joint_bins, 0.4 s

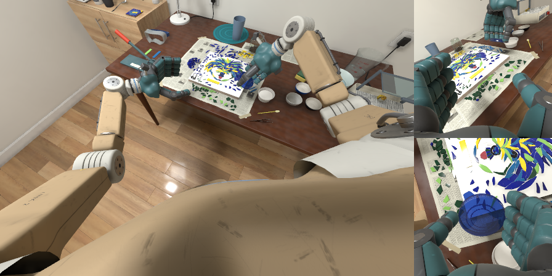R joints 24 47 88 63 -89 72, 587 -407 115, 31 29 -90, 46 -88 -13, 86, tips 0 -60 180, 43 52 184, 14 52 184, -14 52 184, -43 52 184. L joints 39 4 59 85 -75 -9, 636 -67 152, 12 -97 -19, -96 -7 -27, 112, tips 0 71 180, 43 -67 184, 14 -67 184, -14 -67 184, -43 -67 184. Torso joints 485. Camera 88 -23 612, 42 -14 -90, -31 -95 0

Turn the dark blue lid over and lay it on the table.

150 135 73 114 106 45 116 128 128 128 128 128 128 128 128 128 128 128 128 128 128 128 115 126 131 145 149 155 182 128 128 128 128 128 128 128 128 128 128 128 128 128 128 128 128
